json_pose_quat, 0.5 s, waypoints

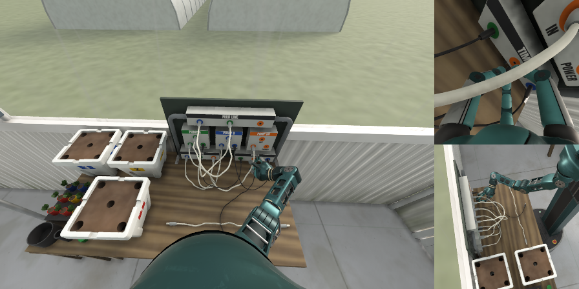R 576 -274 842, 81 4 -59, 23 -94 24, 13, tips 0 -11 154, 16 9 152, -13 8 153. Base. Camera 109 -8 1554, 67 -7 -74, -10 -100 0
{"arm": {"position": [0.576, -0.274, 0.842], "rotation": [0.058, 0.878, 0.159, 0.448], "gripper": 0.013, "thumb": [0.000, -0.011, 0.154], "index": [0.016, 0.009, 0.152], "middle": [-0.013, 0.008, 0.153]}, "base": [0.000, 0.000, 0.000]}

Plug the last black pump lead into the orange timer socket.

{"arm": {"position": [0.578, -0.274, 0.841], "rotation": [0.059, 0.878, 0.158, 0.448], "gripper": 0.000, "thumb": [0.000, 0.000, 0.149], "middle": [0.000, -0.002, 0.145]}}
